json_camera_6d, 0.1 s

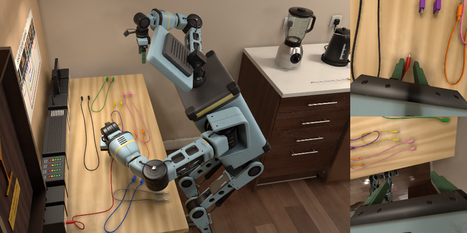R -186 -339 1959, -5 80 59, -22 -59 78, 110. L -297 178 1692, -8 53 84, 99 -3 11, 26. Base. Camera 1184, 5 -80 -59
{"right": {"position": [-0.186, -0.339, 1.959], "rotation": [-0.974, 0.094, -0.206, -0.221, -0.587, 0.779], "gripper": 0.110}, "left": {"position": [-0.297, 0.178, 1.692], "rotation": [-0.084, -0.848, 0.523, 0.993, -0.028, 0.114], "gripper": 0.026}, "base": [0.000, 0.000, 0.000]}

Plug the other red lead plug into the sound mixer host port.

{"right": {"position": [-0.186, -0.339, 1.959], "rotation": [-0.974, 0.094, -0.206, -0.221, -0.587, 0.779], "gripper": 0.110}, "left": {"position": [-0.297, 0.184, 1.697], "rotation": [-0.085, -0.848, 0.523, 0.993, -0.028, 0.116], "gripper": 0.026}, "base": [0.000, 0.000, 0.000]}
